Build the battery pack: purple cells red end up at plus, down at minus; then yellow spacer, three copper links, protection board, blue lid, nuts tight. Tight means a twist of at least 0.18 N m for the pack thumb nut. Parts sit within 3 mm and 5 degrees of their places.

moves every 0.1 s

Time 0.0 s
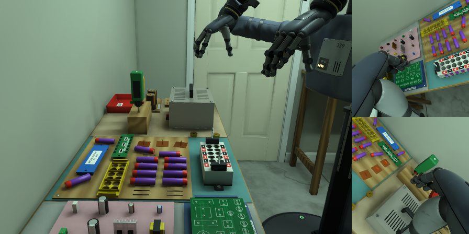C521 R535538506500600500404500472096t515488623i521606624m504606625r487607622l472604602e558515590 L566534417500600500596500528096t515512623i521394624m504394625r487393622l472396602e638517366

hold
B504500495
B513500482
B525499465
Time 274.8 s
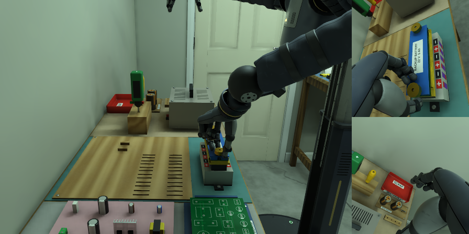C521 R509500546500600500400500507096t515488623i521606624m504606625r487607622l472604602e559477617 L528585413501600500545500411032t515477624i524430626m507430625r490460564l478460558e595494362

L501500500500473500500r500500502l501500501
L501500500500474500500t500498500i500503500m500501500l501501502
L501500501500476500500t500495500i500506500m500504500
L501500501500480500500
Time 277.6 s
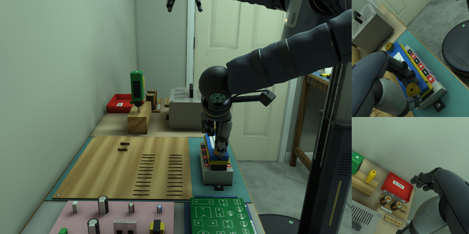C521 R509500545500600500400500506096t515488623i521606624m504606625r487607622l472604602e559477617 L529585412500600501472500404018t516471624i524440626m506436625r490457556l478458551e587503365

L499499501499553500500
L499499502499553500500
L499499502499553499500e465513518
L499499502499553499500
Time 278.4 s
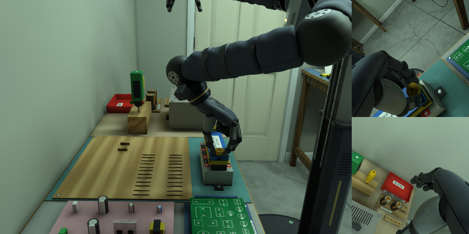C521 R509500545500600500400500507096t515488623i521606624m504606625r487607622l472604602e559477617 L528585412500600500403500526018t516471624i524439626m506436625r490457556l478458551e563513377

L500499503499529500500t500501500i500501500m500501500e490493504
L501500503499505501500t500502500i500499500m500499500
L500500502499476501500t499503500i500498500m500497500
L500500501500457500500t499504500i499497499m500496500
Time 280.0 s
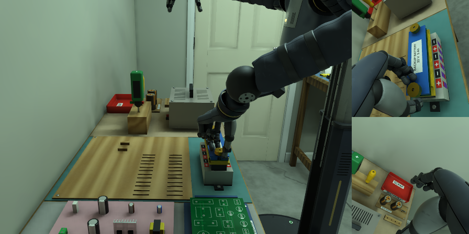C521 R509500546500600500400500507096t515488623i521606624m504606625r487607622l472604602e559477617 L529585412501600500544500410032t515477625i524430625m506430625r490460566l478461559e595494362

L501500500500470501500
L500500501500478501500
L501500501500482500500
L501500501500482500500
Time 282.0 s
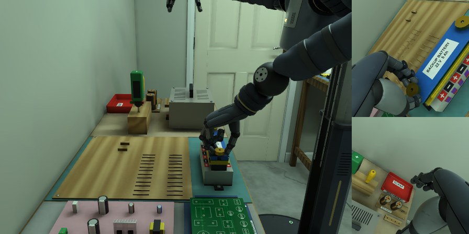C521 R509500546500600500400500507096t515488623i521606624m504606625r487607622l472604602e559477617 L529585413501600500590500455018t516471624i524439625m506437625r490460560l479460554e600489362

L500500500500518500500
L500500500500518500500
L500500499500518500500m500506498r500499498l500499498
L500500500500519500500
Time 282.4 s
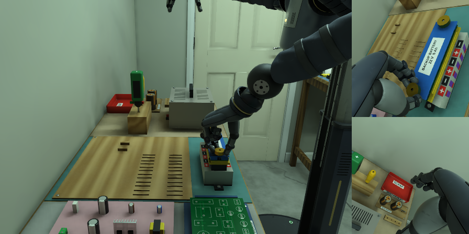C521 R509500546500600500400500507096t515488623i521606624m504606625r487607622l472604602e559477617 L529585413501600500577500436018t516471624i524439625m506437625r490459558l479460552e599489362

L500500500500519500500
L499500500500519501500t499486496r499499499l500499499
L499500500500519501500
L499500500500523500500
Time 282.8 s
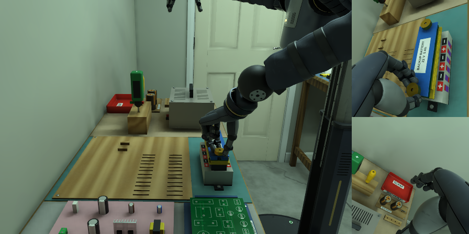C521 R509500546500600500400500507096t515488623i521606624m504606625r487607622l472604602e559477617 L529585413500600500553500415018t516471624i524439625m507437625r490458556l478458551e597491362

L499500500500535500500
L499500501500548500500
L499500501500554500500
L499500501500555500500e465528512
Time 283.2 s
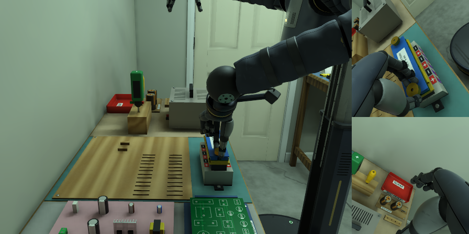C521 R509500545500600500400500507096t515488623i521606624m504606625r487607622l472604602e559477617 L529585412500600500487500401018t516471624i524439625m507437625r490458556l478458551e589501364

L499500501500556500500
L499500502499556499500
L499500502499555499500
L499500502499555500500
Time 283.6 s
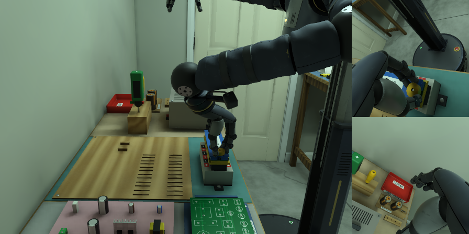C521 R509500545500600500400500507096t515488623i521606624m504606625r487607622l472604602e559477617 L529585412500600501419501442018t516471624i524439625m507437625r490458556l478458551e575511371

L499500502499555500500t497485496r500499500e471509517
L500500502499555500500
L500500502499556500500
L500500503499552500500t498490497i499505498m500504498e483499510
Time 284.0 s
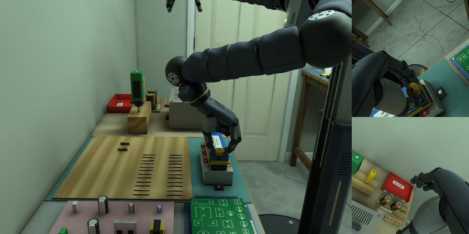C521 R509500545500600500400500507096t515488623i521606624m504606625r487607622l472604602e559478617 L529585412500600500402500519018t516471625i524439625m507437625r490457556l478458551e565514377

L500500503499537500500t500497500i500501500m500501500e486491506
Lt500501500i500499500m500499500
L501500502499486500500t500503500i500498500m500498500
L500500502499461500500t499504500i500497500m500497500e505498496
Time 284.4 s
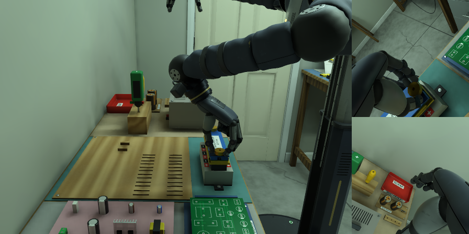C521 R509500546500600500400500507096t515488623i521606624m504606625r487607622l472604602e559478617 L529585413501600500403501523023t517473625i524436626m507435625r490457556l478458551e562511378

L500500500500450500500t499504500i499496500m500496500r500501500l500500501
L500500499500448501500i499494500m500495500r500500503l500501501
L501500499500448500500t499502500r500502506l500502505
L500500500500448500500i500497500r500501504l500501503
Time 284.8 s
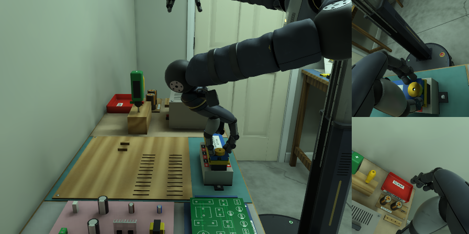C521 R509500546500600500400500507096t515488623i521606624m504606625r487607622l472604602e559478617 L528585413501600500414500448032t516477625i523429626m507430625r490459560l478460554e569510373

L500500500500448500500r500503504l501501506
L501500500500448500500i500501500r500502503
L501500499500448501500r500501503l501501504
L501500499500448501500r500500502l500500502
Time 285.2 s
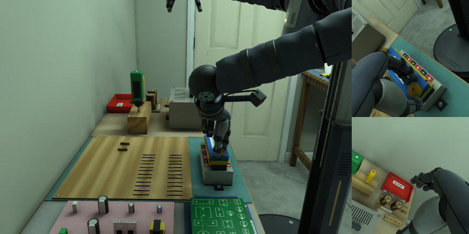C521 R509500546500600500400500507096t515488623i521606624m504606625r487607622l472604602e559478617 L528585413501600500475500403032t516477625i523430626m507429625r490461564l479461559e582504366

L501500500500448500500r500500502
L501500500500449500500r500499502l500500501
L501500500500456501500
L501500500500462501500
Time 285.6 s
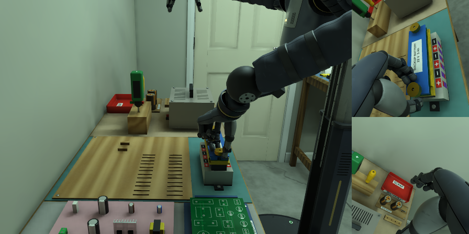C521 R509500546500600500400500507096t515488623i521606624m504606625r487607622l472604602e559478617 L528585412501600500544500410032t516477625i523430626m507429625r490460566l478461560e595494362

L501500501500467501500
L501500501500473500500
L501500501500479500500
L501500501500482500500
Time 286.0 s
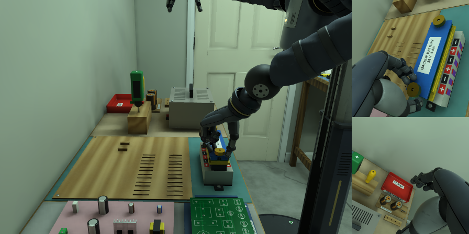C521 R509500546500600500400500507096t515488623i521606624m504606625r487607622l472604602e559478617 L529585413500600500574500433032t516477625i523430626m507429625r490460566l478461560e599490362

L501500501500483500500
L500500500500483500500
L500499500500482500500t499494500i500506500m500505500
L500499500500479500500
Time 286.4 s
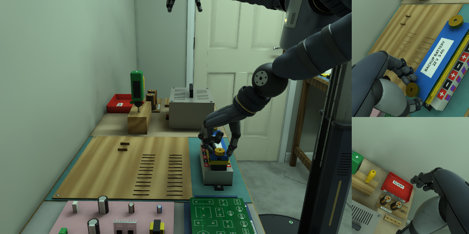C521 R509500546500600500400500507096t515488623i521606624m504606625r487607622l472604602e559478617 L529585413501600500589499454027t515474625i523433626m507432625r490460566l478461560e600489362

L499500500500478500500t500494500i500506500m500505500
L499500500500478501500t500494500i500506500m500505500
L499500500500477501500t500499500i500506500m500505500
L499499500500482500500t500497499i500502499m499502499
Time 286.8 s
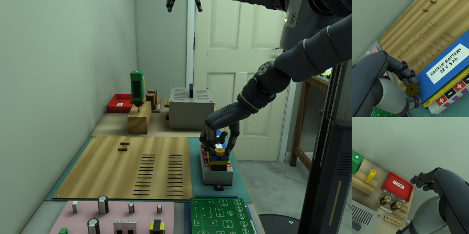C521 R509500546500600500400500507096t515488623i521606624m504606625r487607622l472604602e559478617 L529585413500600501599500485020t514472625i524439626m507435626r490460566l478461560e599490362

L500500499500491500500t501490497i499503498m499504498r500500498l500500499
L500500499t502484495i499505498m499506497r500500497l501500497
Lt502483495i499506498
Li499507498m500507497r500500497l501499497
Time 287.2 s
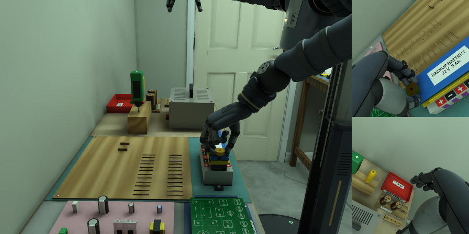C521 R509500546500600500400500507096t515488623i521606624m504606625r487607622l472604602e559478617 L529585413500600501599500490018t515470624i524438625m506435625r490460563l479461557e599491362

L499499500500505500500r500500497l501500497
L500500500500514500500
L500500500500521500500r500500497l500500498
L500499500500523500500
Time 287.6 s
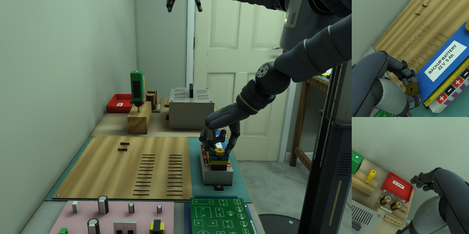C521 R509500546500600500400500507096t515488623i521606624m504606625r487607622l472604602e559478617 L529585413500600500595500468018t516470624i524439625m506436625r490460560l479460554e600490362

L500499500500523500500r500499497l500500498
L500500500500521500500
L500499500500519500500r500499498l500499498
L500499500500518500500
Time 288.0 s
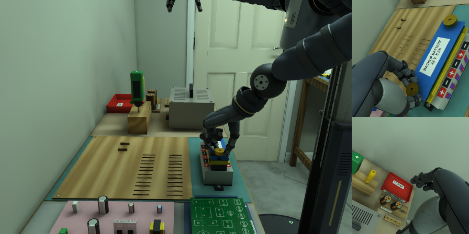C521 R509500546500600500400500507096t515488623i521606624m504606625r487607622l472604602e559478617 L529585413501600500581500442018t516470624i524438625m506436625r490459557l479460552e600489362

L499500500500518500500
L499500500500518500500t499485496r499499499l500499499
L500499500500521500500
L500499500500526500500
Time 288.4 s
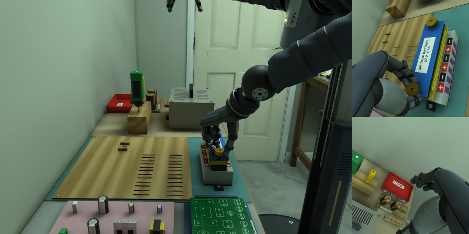C521 R509500546500600500400500507096t515488623i521606624m504606625r487607622l472604602e559478617 L529585413501600500561500421018t517470625i524438625m506436625r490458556l478459551e598490362

L499499501500531500500t498485495r500499499
L499499501500535500500
L499499501501542500500
L499499501501548500500e474523507
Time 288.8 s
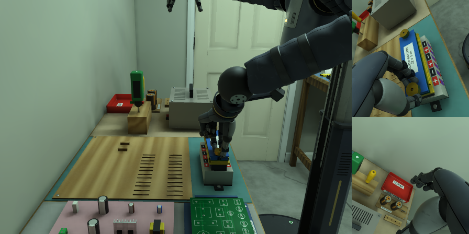C521 R509500545500600500400500507096t515488623i521606624m504606625r487607622l472604602e559478617 L529585412500600501510501400018t516470624i524438625m506436625r490457556l478459551e593497363

L499499501500551500500
L499499502499552500500
L499499502499552500500
L499499502499551499500
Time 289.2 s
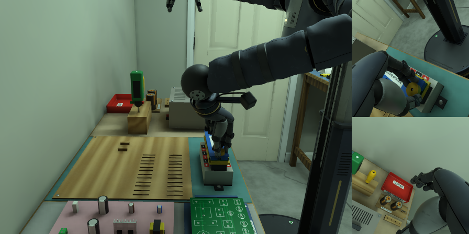C521 R509500545500600500400500506096t515488623i521606624m504606625r487607622l472604602e559477617 L529585412500600501439500421018t516470624i524438625m506436625r490457556l478459551e580507368

L499499502499551499500t497485495m500505498
L500499502499552500500e470510517
L500499503499552500500
L500499503499552500500
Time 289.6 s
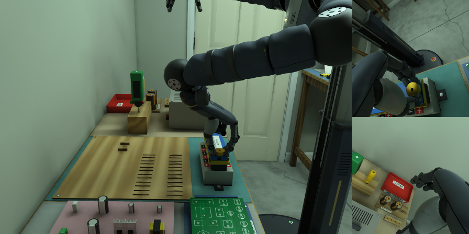C521 R509500545500600500400500507096t515488623i521606624m504606625r487607622l472604602e559477617 L529585412500600501401500484018t516470624i524438625m507436625r490457556l478459551e568512375

L500499503499552500500
L500499503499547500500t498490498i499505499m500504499e484498509
L501499503498533500500t499498500i500501500m500501500
L501499502499513500500t500501500i500499500m500499500e493492502
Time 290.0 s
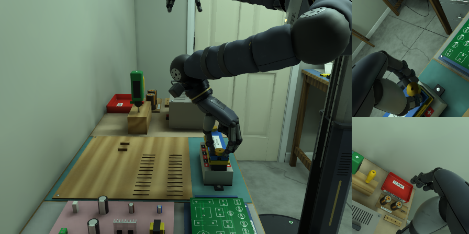C521 R509500545500600500400500507096t515488623i521606624m504606625r487607622l472604602e559478617 L528585413500600500408500540020t517471625i524437626m507435625r490457556l478459551e562512378

L501499502499484500500t499503500i500498500m500498500
L501500501499460500500t499504499i499497499m500497499
L501500500499450500500t499505500i499494500m500495500r500500501l500500501e512496491
L500500499500448500500i499494499m500496500r500500503l500500503
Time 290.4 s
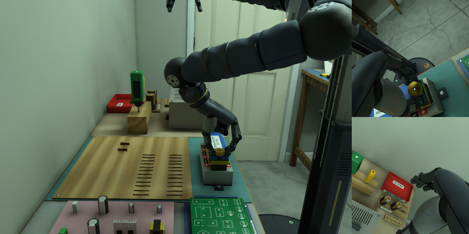C521 R509500546500600500400500507096t515488623i521606624m504606625r487607622l472604602e559477617 L529585413500600499401500484029t516475624i524432626m507431625r490458556l478459551e564511376

L500499499500448500500t499502500i500496500r500501504l500501503
L501500499500449500500i500499500r500502507l501502505
L501500499500449500500m499500500r500501504l500501503
L501500499500449500500r500499504l500500503
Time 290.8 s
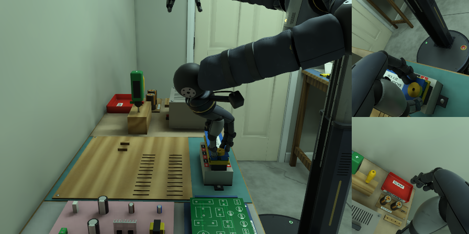C521 R509500546500600500400500507096t515488623i521606624m504606625r487607622l472604602e559477617 L528585413501600500441500419032t515476624i524429626m506430625r490459563l478460556e575507370

L501499499500448500500r500500502l500500502
L501499500500448501500r500500502
L501500500500449501500
L501500500500451501500r500501501l501500501
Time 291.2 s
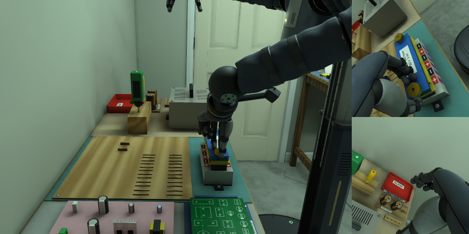C521 R509500546500600500400500507096t515488623i521606624m504606625r487607622l472604602e559477617 L528585413501600500514500401032t515476624i524429626m506430625r490459565l478460558e589499364

L501500500500456500500r500501501
L501500500500461500500
L502501501500467501500r500500501l500501501
L501500501500475501500
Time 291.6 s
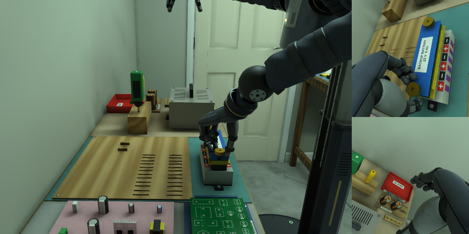C521 R509500546500600500400500507096t515488623i521606624m504606625r487607622l472604602e559477617 L529585413500600500563500423032t515476624i524429626m506430625r490460566l479461559e598491362

L501499501500480500500
L501500501500482500500
L500500501501482500500
L500500500501482500500i500502500
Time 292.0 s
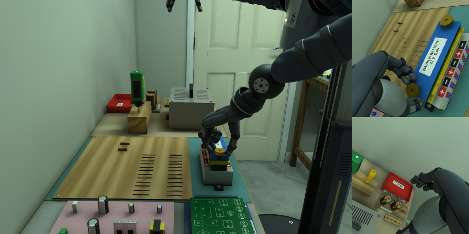C521 R509500546500600500400500507096t515488623i521606624m504606625r487607622l472604602e559477617 L529585413500600501582500442032t515476624i524429626m506430625r490460566l478461560e599489362

L501500500500482500500t500496500i500506500m500505500
L500500500500480500500
L499500500500479500500t500496500i500506500m500505500
L499500500500479500500t500496500i500506500m500505500
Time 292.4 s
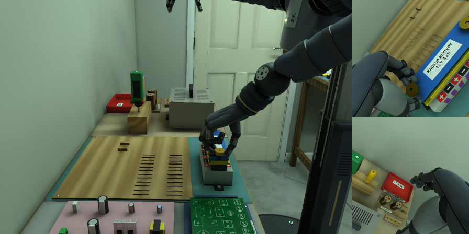C521 R509500546500600500400500507096t515488623i521606624m504606625r487607622l472604602e559477617 L529585413500600501595500468022t515472624i524436626m506434625r490460566l478461560e600489362

L499499500500479500500t500496500i500506500m501500500
L500499500500484500500t500499500m500499500
L500500499t501495499i500503499m500503499r500500499
Lt502490497i499504498m499507497r500500497l501500497
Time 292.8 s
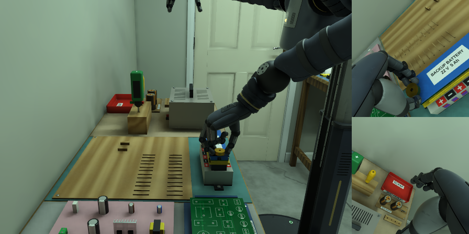C521 R509500546500600500400500507096t515488623i521606624m504606625r487607622l472604602e559477617 L529585413500600501599500486020t515472624i524439626m506435626r490460566l478461560e599490362

Lt501492498i499503498m500505498
Lt501491497i499504498m500505498r500500497
L500500500499505500500r500500497l501499497
L500500500499514500500i499505499r500500497
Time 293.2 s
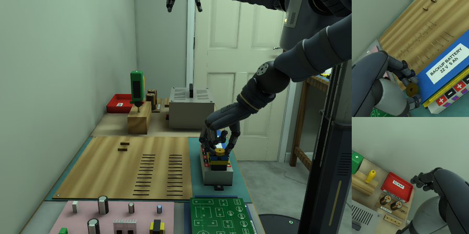C521 R509500546500600500400500507096t515488623i521606624m504606625r487607622l472604602e559477617 L529585413500600500598500480019t516471624i524439625m506435625r490460562l479461556e599490362

L500499500500519500500t501491498r500500497
L500499500501521500500r500500497l500500498
L500500500501521500500t499490498i499506498l500500498
L500499500500520500500r500499497l500500498
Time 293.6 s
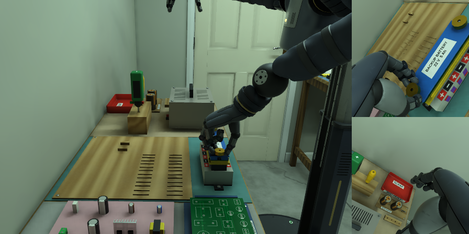C521 R509500546500600500400500507096t515488623i521606624m504606625r487607622l472604602e559477617 L529585413501600501587500451018t517471624i524439625m506436625r490460559l479460553e600489362

L500499500500518500500l500499498
L500500500500518501500
L500500500500518501500t499489497r499499499
L500500500500518500500t499487496i499507498m500505499l500499499
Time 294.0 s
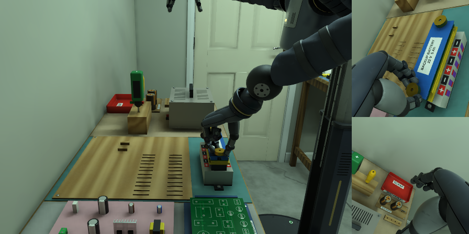C521 R509500546500600500400500507096t515488623i521606624m504606625r487607622l472604602e559477617 L529585413500600500572500430018t517471624i524439625m506436625r490459557l479459551e599489362

L500500500500519500500r499499499
L499500500500526500500t498487496m500505498r500498499
L499499500500532500500
L499499501500537500500
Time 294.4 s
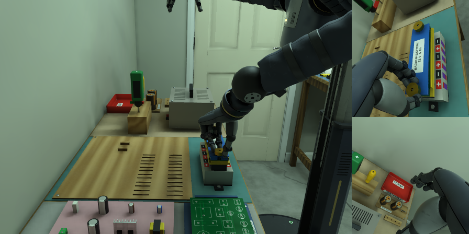C521 R509500546500600500400500507096t515488623i521606624m504606625r487607622l472604602e559477617 L529585413500600500539500408018t517470624i524439626m506436625r490457556l478458551e596493362

L499500501500543500500
L499499501500548500500
L499499501500550500500e467525511
L499499501500551499500
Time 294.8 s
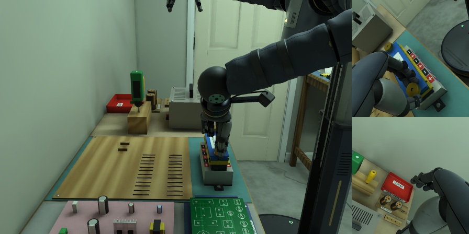C521 R509500545500600500400500507096t515488623i521606624m504606625r487607622l472604602e559477617 L529585412500600501471501404018t517471624i524439625m507436625r490457556l478458551e586503365

L499499502499551499500
L499499502499551500500
L499499502499551500500
L499499502499551500500e470510517
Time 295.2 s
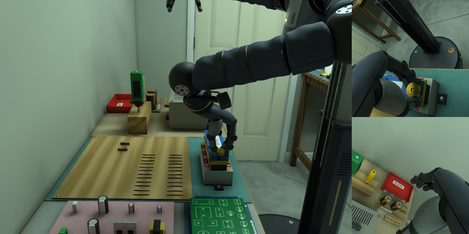C521 R509500545500600500400500507096t515488623i521606624m504606625r487607622l472604602e559477617 L529585412500600500414500450018t517471624i524439625m507436625r490457556l478458551e573511371

L500499502499551500500
L500499502499551500500
L500499503499551500500
L500499503499547500500t498492497i499504498m500503499e485499509
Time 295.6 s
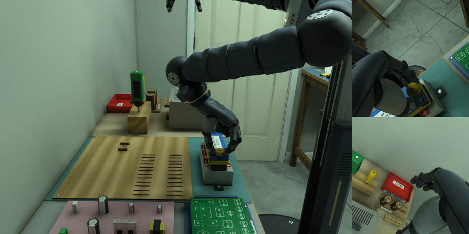C521 R508500545500600500400500507096t515488623i521606624m504606625r487607622l472604602e559478617 L529585412500600501402500521018t517470624i524439626m507436625r490457556l478458551e564513377

L500499503499534500500t499498500i500501500m500501500
L500499502499513500500t500501500i500499500m500499500e492493503
L501499502499481500500t499503500i500498500m500498500
L500500501499456500500t499504500i499497500m500497500
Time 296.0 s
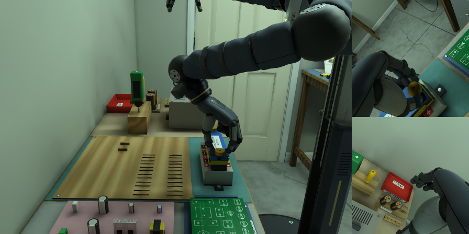C521 R509500546500600500400500507096t515488623i521606624m504606625r487607622l472604602e559477617 L529585413500600500402500520023t517473624i525435626m507434625r490457556l478458551e562511378

L500500500499446500500t499505500i499495500m500495500r500501501l500500501
L500500499499445500500i499494499m500496500r500502504l500501503
L501500499500445500500t499502500r500501503l501503504
L501499499500445500500i500498500r500502506l501502505
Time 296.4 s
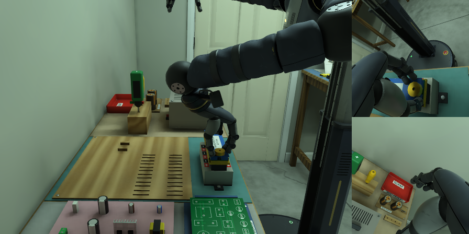C521 R509500546500600500400500507096t515488623i521606624m504606625r487607622l472604602e559478617 L528585413501600499419500441032t516477624i524429625m507430625r490458559l479461554e570510373

L501499499500445500500t499500500r500501505l500501503
L501500500500445501500r500500504l500500502
L501500500500445501500r500500502l500500502
L501500499500445501500r500500502
